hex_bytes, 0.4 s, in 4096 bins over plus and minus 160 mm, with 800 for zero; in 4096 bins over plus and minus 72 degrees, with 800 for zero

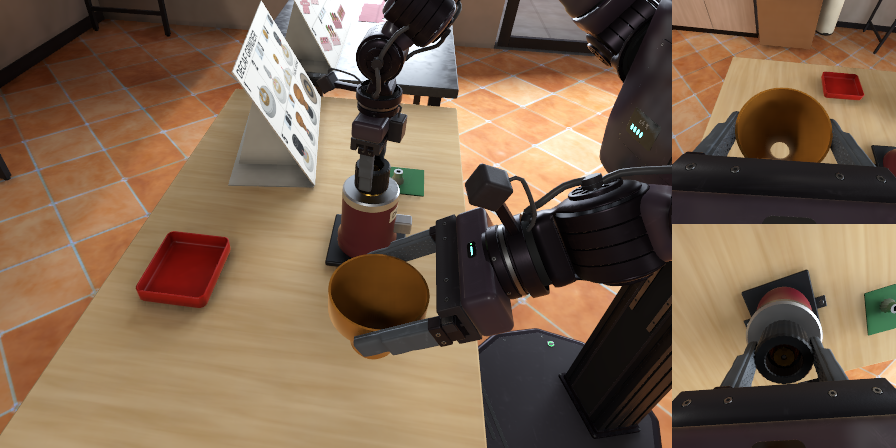R 71 471 661, 0 100 0, 36 0 93, 58. L 46 358 294, -82 56 13, 15 0 99, 94. Base. Camera 641, 1 67 75, 100 -2 0

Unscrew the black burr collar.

8058017FA7F280224A8FC800800800800800800327800800800
